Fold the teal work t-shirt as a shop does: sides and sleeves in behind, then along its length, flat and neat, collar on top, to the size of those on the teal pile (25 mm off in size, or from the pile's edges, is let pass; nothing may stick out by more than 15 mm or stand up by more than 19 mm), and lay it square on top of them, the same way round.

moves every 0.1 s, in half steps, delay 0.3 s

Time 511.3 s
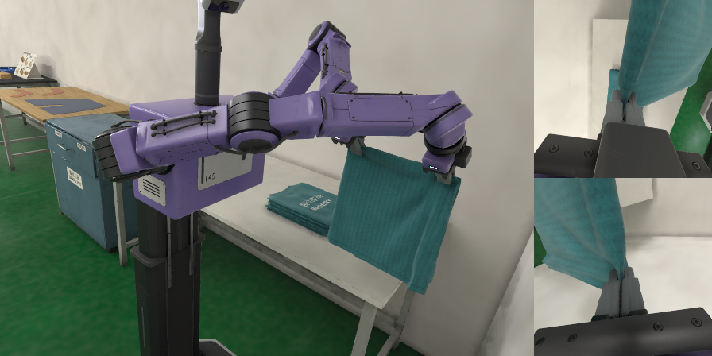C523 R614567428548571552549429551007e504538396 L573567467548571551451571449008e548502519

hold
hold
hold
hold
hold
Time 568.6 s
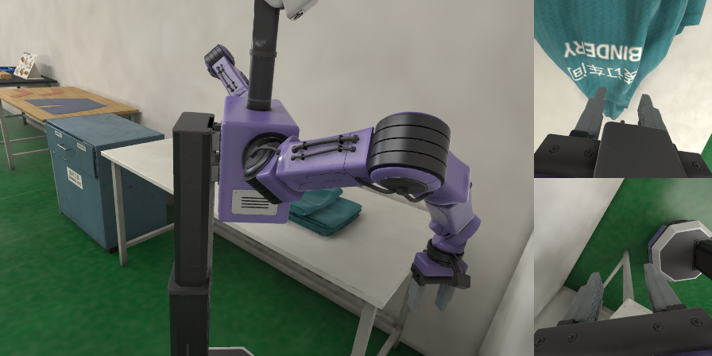C523 R609636399500600499401500489057e556533354 L520638606503600503423504436046e464526576

L578490419497514503500
L581494417498512501500
L582496413498512501500
L582500411498514500500
L584500412500514500500
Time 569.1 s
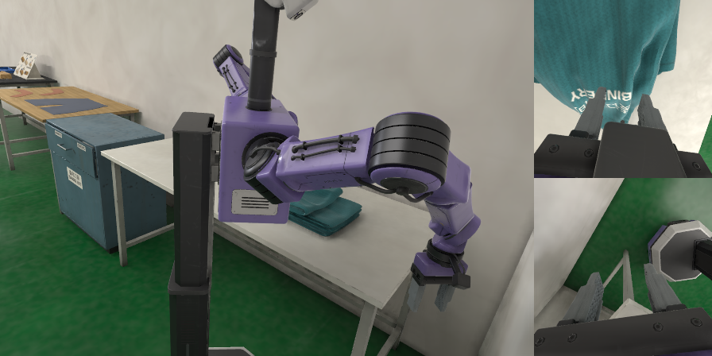C523 R609636399500600499401500489057e556533354 L536636589500600501418500443046e472527582

L585500410500514500500
L585500410500512500500e565600562
L587500410499512498500e563630559
L587500410499512498500e572650551
L587500410499512498500e592648536
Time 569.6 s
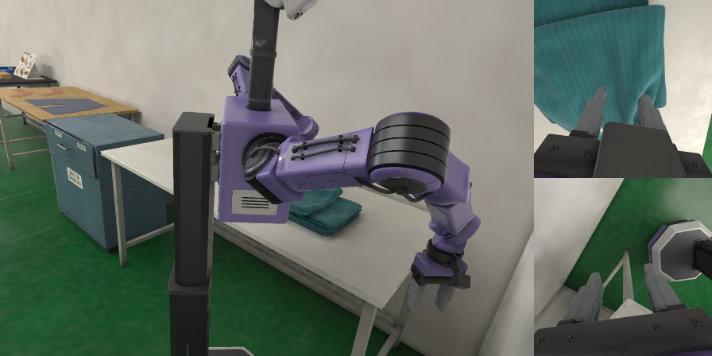C523 R609636399500600499401500489057e556533354 L553636571499600500413499451046e485539594

L584500412500512498500e607636519
L584498412500512498500e613620502
L582498413502512500500
L579498415500512500500
L579500417500512498500
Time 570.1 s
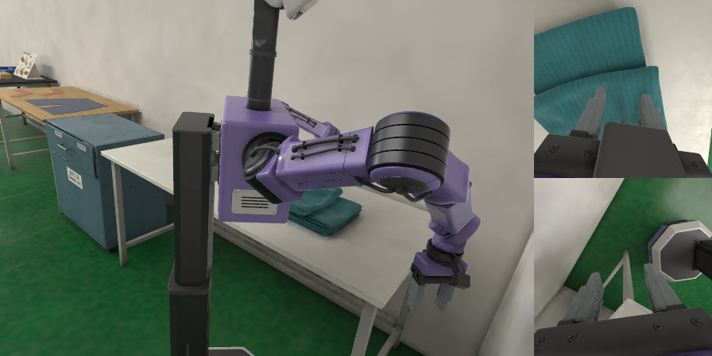C523 R609636400500600499401500489057e556533354 L570636552500600499409500459046e503568601

L574500420500512498500
L573500422500510498500
L569500424500510500500e593546449
L566500428500508500500e586540445
L562500433500508498500
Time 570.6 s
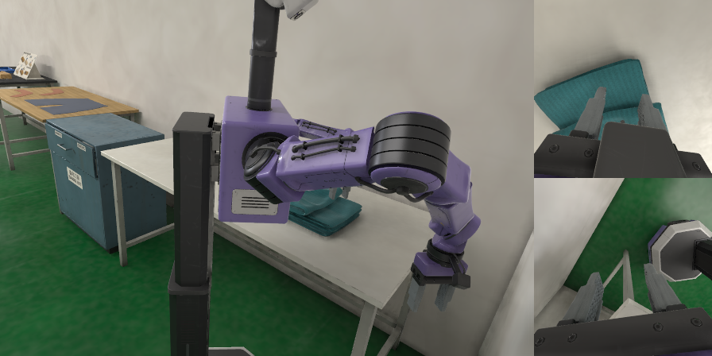C523 R609636400500600499401500489057e556533354 L586636535500600500406500466046e526584594

L559500437500508498500
L556500442500508498500
L552500443
L548500448499506498500e549514453
L545498452499506498500e543514453
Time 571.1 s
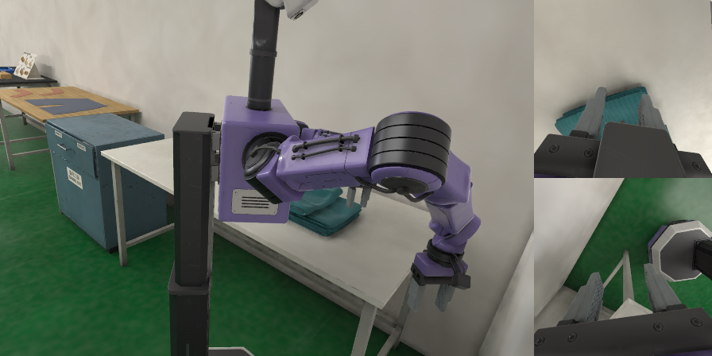C523 R609636399500600499401500489057e557533354 L599636521499600500404500472046e543590582

L539500458
L534498463500504500500
L523500475
hold
hold
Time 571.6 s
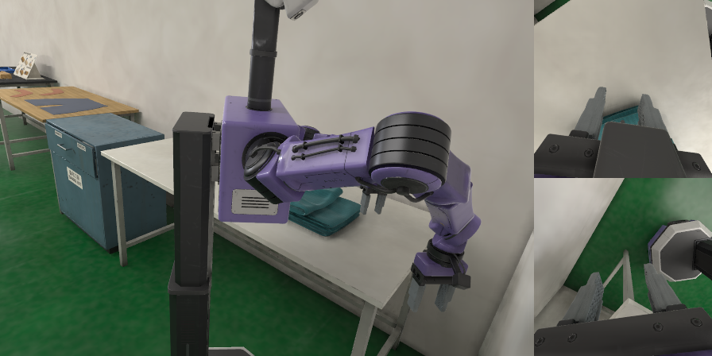C523 R609636399500600499401500489057e557533354 L608636511500600500403500476046e552592573

hold
hold
B500500497
B500500490
B500500479
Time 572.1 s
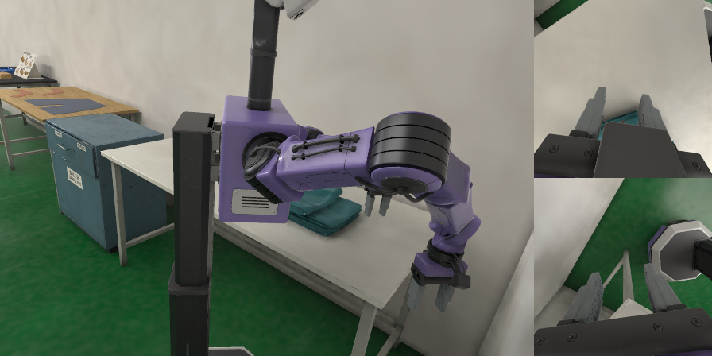C523 R609636400500600499401500489057e557533354 L610636510500600500403500476046e554592571

R499500498 B500500468
B500500458
L499498496 B500500449
R499500498 B500500441
B500500433
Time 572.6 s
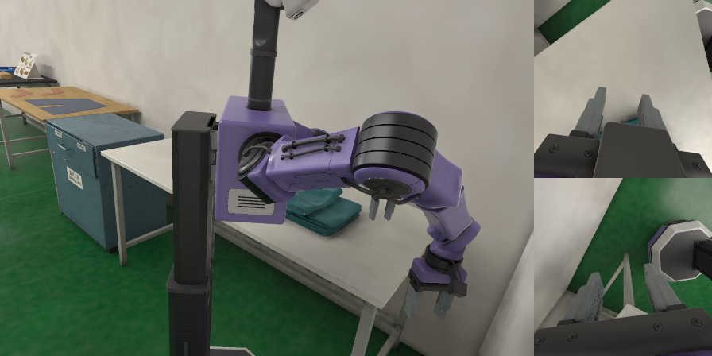C523 R603636389500600499400500497057e547533349 L613636499500600500401500485046e563592565

R499500498 L500500498 B500500427
B500500423
B500500421
R498500500 B500500419
B500500419
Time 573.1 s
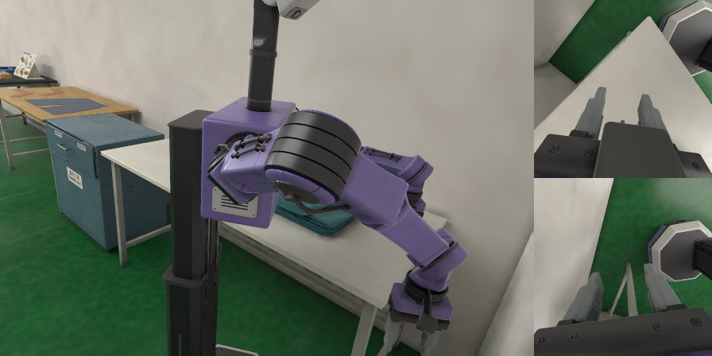C523 R580636364500600499403500522057e516533339 L618636467500600500400500510046e586592544

B500500420
B500500424
B500500428
B500500434
B500500442
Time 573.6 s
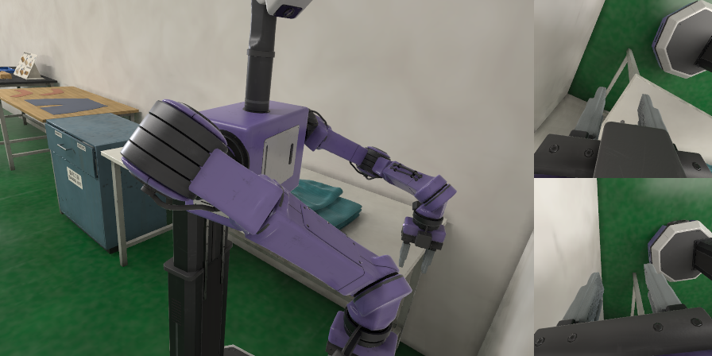C523 R547636342500600499413500550057e478533337 L613636430500600500408500539046e605592513

B500500451
R501498502 B500500460
L501500502 B500500470
R504500501 B500500481
R504500501 L501500504 B500500491
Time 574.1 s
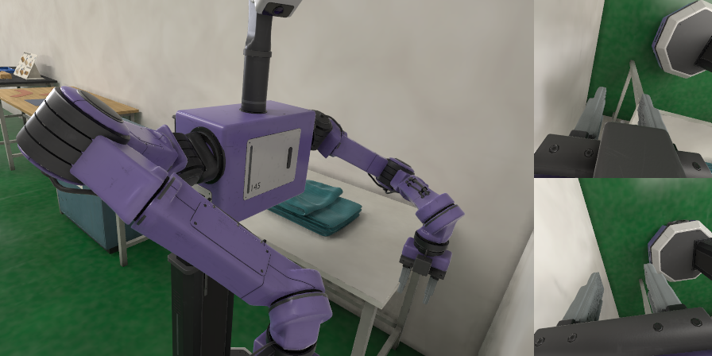C523 R520636334500600500425500566057e452533343 L604636406500600500418500557046e612592489

B497500498
B491500501
B484500501
B476500500
B469500500
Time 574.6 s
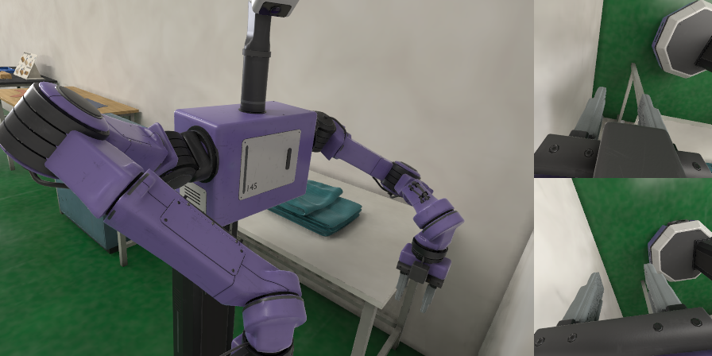C523 R516636333499600500428500569057e447533345 L601636403500600501420499559046e612591486

L497498503 B463500500
B457500500
B452500500
L500498502 B446500500
B441500500
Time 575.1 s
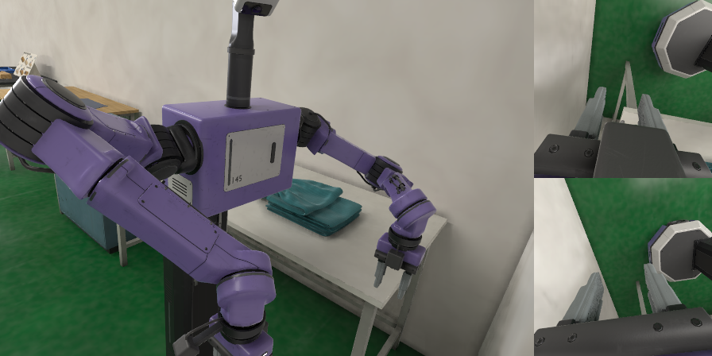C523 R503636346499600500428500569057e435533357 L588636415500600500420500559046e600592498

B437500500
B434500500
B431500500
B428500500
B427500500
